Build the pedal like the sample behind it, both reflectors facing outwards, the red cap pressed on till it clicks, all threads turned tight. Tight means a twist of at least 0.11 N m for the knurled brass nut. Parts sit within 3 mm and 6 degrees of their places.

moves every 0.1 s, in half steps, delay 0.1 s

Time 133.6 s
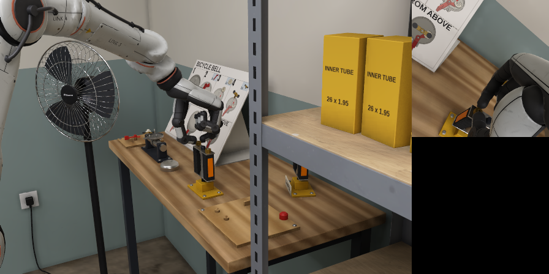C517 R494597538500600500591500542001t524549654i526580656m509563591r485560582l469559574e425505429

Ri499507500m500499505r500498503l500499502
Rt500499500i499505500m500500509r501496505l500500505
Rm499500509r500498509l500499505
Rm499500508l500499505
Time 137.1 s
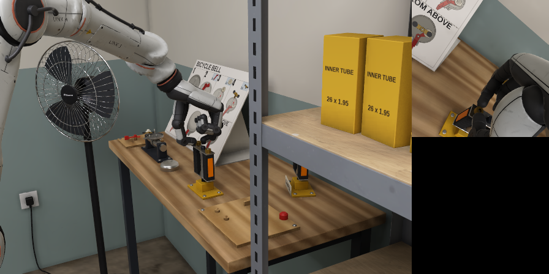C517 R494598538500600500591500542004t524547654i527582657m509563597r486559586l469558578e425505429

Rt489502500i509498500m500500504r500500503l501499503
Rt488505500i511495500r500500503
Rt492506500i507495500m500500502l500500502
Rt498506500i502495500m500500502r500500502
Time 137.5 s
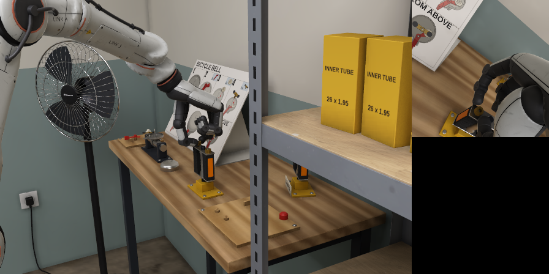C517 R494598538500600500591500542000t511550654i539579657m509563601r486558591l470557582e425505429

Rt503506500i497494499l500500501
Rt505506499i495494498m500500502
Rt505503500i496496499r500500501l501500501
Rt504502499
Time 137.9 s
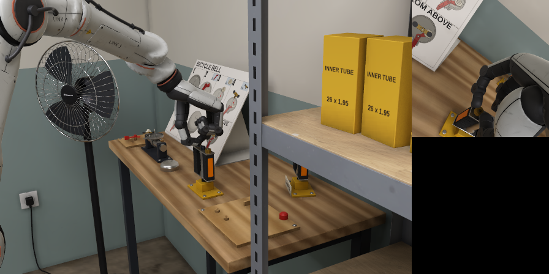C517 R494598538500600500591500542000t513555654i536575657m509563603r486558592l469557583e425505429

Rt505501499i497498498r500500501
Rt506500499i496499498l500500501
Rt507500499i495499498
Rt508501498i495499498m500501501
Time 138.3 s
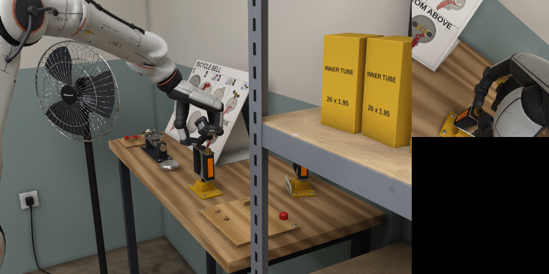C517 R494598538500600500591500542000t516553655i533578657m509563604r486558593l470557584e425505429

Rt508501498i495498498
Rt508502498i496497498
Rt507503499
Rt504499500i499501500r500500501
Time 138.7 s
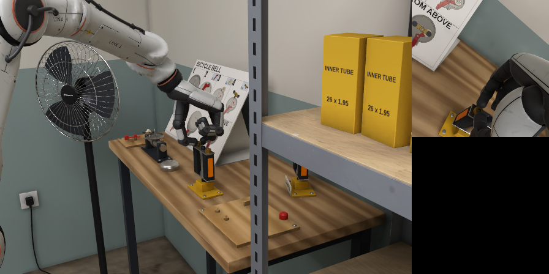C517 R494598538500600500591500542001t523550654i526580657m509563605r486558593l470557584e425505429

Rt502496500i499504500
Rt501496500i500504500
Rt496497500i503503500
Rt490501500i508500500
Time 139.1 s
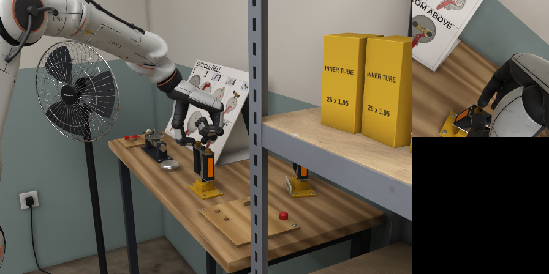C517 R494598538500600500591500542006t525546654i526584657m509564605r486558594l470557584e425505429

Rt487504500i512496500
Rt489506500i510494500
Rt495506500i505494499
Rt501506500i499494499
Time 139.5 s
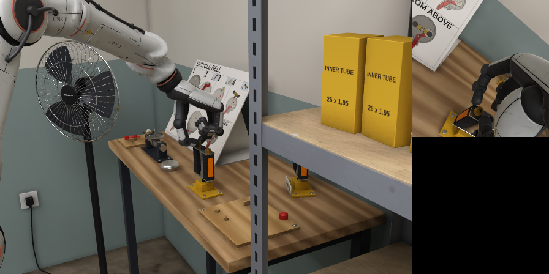C517 R494598538500600500591500542000t511550654i539579657m509564605r486558594l470557584e425505429

Rt505506499i496494498
Ri496495499
Rt504503499
Rt504502499i496498498
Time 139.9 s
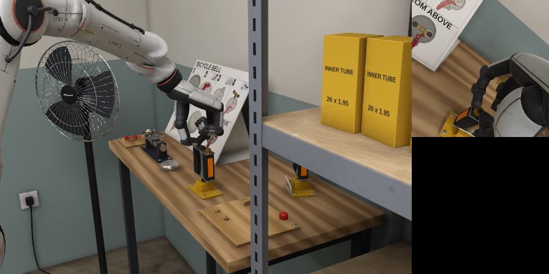C517 R494598538500600500591500542000t513555654i537575657m509564605r486558594l470557584e425505429

Rt506501499
Rt507500499i495499498
Rt508501498i495498498
R499498498t508501498i495498498
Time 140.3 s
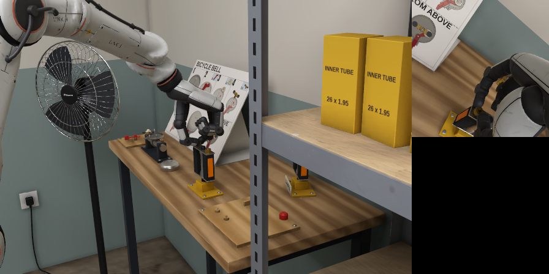C517 R494598538500600500591500542000t517552655i532578657m509564605r486558594l470557584e425505429

Rt507502498i495497498
Rt507503499i497497498
Rt504499500i498500499
Rt502497500i499503499
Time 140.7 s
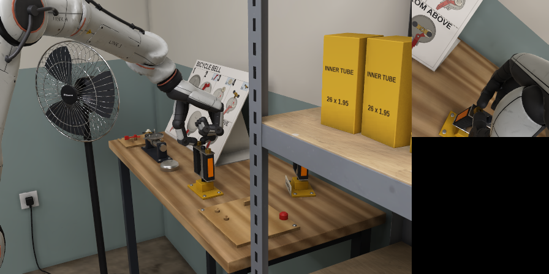C517 R494598538500600500591500542001t524550654i526580657m509564605r486558594l470557584e425505429

Rt501495500i499505499
Rt498496500i501503500
Rt493499500i507501500
Rt488503500i511497500
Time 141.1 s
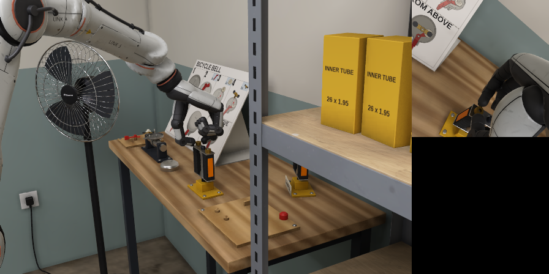C517 R494598538500600500591500542007t524545654i526584657m509564605r486558594l470557584e425505429

Rt487506500i512494500
Rt492506500i506494500
Rt498506500i501494500
Rt503506500i496494499
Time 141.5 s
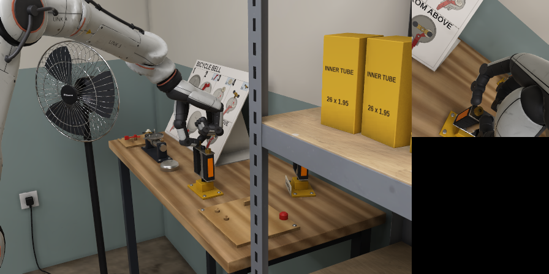C517 R494598538500600500591500542000t511551654i539578657m509564605r486558594l470557584e425505429

Rt505506499i496494498
Rt505503499
Ri497498498
Rt505501499i496498498
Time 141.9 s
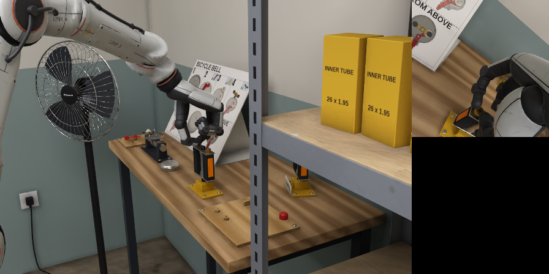C517 R494598538500600500591500542000t514555654i537575657m509564605r486558594l470557584e425505429

Rt506500499i495499498
Rt507500499i495499498
Rt508500499i495498498
Rt508501499i495497498
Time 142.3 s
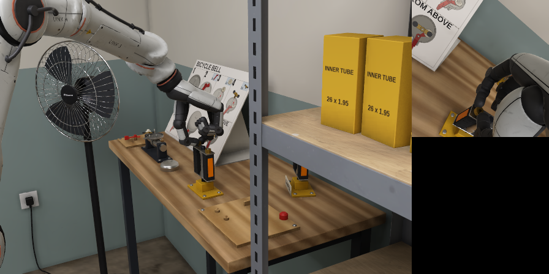C517 R494598538500600500591500542000t518552654i531579657m509564605r486558594l470557584e425505429

Rt507502498i496497498
Rt506503498
Rt503498500i499502500
Rt501495501i499504500
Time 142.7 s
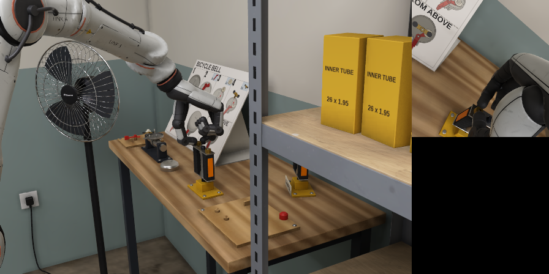C517 R494598538500600500591500542001t525550654i526580657m509564605r486558594l470557584e425505429

Ri500504500
Rt495497500i504502500
Rt490501500i510499500
Rt486505500i512495500
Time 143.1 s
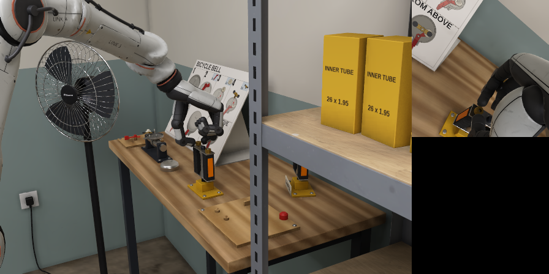C517 R494598538500600500591500542007t523545655i528584657m509564605r486558594l470557584e425505429

Rt490507500i509494500
Rt496506499i503494499
Rt502506499i498494498
Rt505506499i496494498
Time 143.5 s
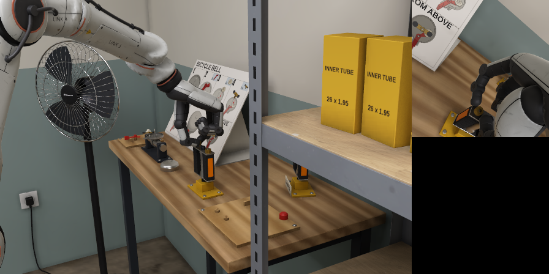C517 R494598538500600500591500542000t511552654i539577657m509564605r486558594l470557584e425505429

Rt505504500i496496499
Rt504502500
Rt505501499i497498498
Rt506500499i496498498
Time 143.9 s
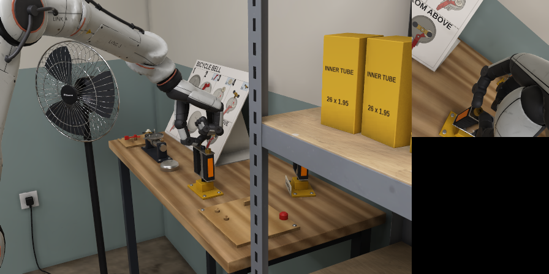C517 R494598538500600500591500542000t514555655i536576657m509564605r486558594l470557584e425505429

Rt507500499i495499498
Rt507501499i494498498
Rt508501499i495498498
Rt508502499i496497498
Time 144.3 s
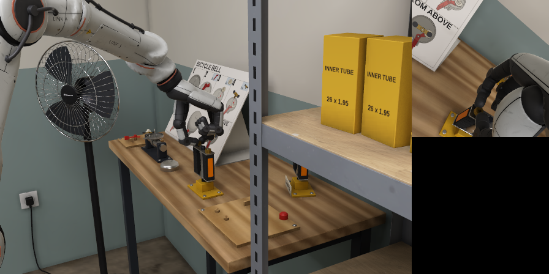C517 R494598538500600500591500542000t519551655i530579658m509564605r486558594l470557584e425505429

Rt507503498
Rt503499500i498500500
Rt502496500i499503500
Rt501495500i499505499
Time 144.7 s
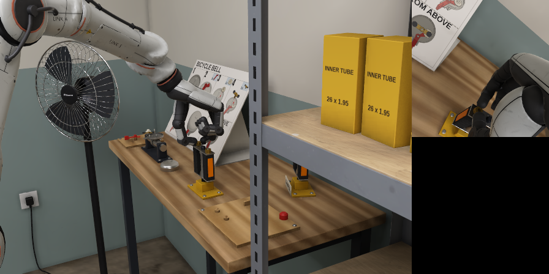C517 R494598538500600500591500542002t524548655i526581658m509564605r486558594l470557584e425505429

Rt498496500i502503499
Rt492500500i508500500
Rt488504500i512496500
Rt488507500i511494500
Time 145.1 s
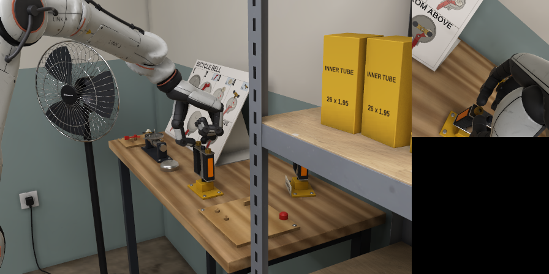C517 R494598538500600500591500542006t520546655i531584657m509564605r486558594l470557584e425505429

Rt493506500i505494500
Rt500506499i500494499
Rt504506499i496494499
Rt505506499i496495499
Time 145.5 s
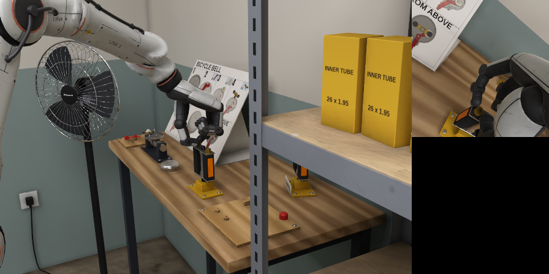C517 R494598538500600500591500542000t512553654i538576657m509564605r486558594l470557584e425505429

Rt504503500
Rt504501499i496498498
Rt505501499
Rt506500499i495499498
